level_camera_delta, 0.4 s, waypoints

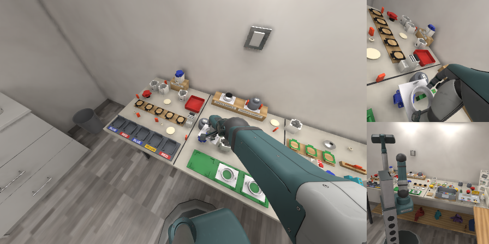R 132 509 298, -2 100 0, 1 0 100, 36, tips 15 11 124, 15 81 125, 6 45 63. Base. Head 76 55. Camera 633, 0 82 57, 100 0 0

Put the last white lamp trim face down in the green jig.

R471516405499488498485t501512499i501489499m500500500 B500500500
